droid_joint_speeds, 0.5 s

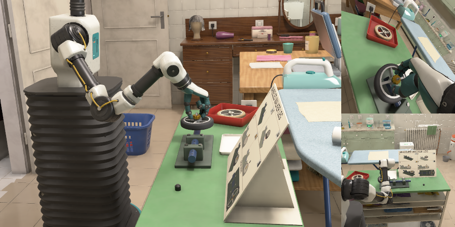R joints 35 23 102 43 -98 -23, 553 -286 109, 0 -2 -100, 81 59 -1, 30, tips 15 24 124, 24 70 125, 6 69 125, -10 40 66, -22 39 60. Torso joints 281. Base. Camera 717 -1854 588, -16 95 -29, 99 15 -4

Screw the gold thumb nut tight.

[0.05, 0.03, -0.07, 0.15, -0.05, -0.19, 0.77, 0.000, 0.007, 0.000, 0.000, -0.005, 0.000, 0.001, -0.003, -0.001, 0.000, 0.000, 0.000, 0.000, 0.000, 0.000, 0.000, 0.000, 0.000, 0.000]
